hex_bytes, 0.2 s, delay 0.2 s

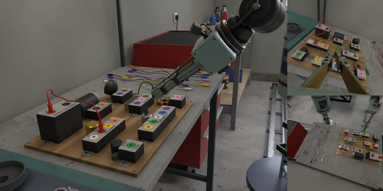R 39 262 758, -69 64 33, 32 -14 94, 11. Base. Camera 397, -2 34 94, 100 5 0

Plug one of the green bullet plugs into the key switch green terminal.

7567A48587F97FE883FF3800800800
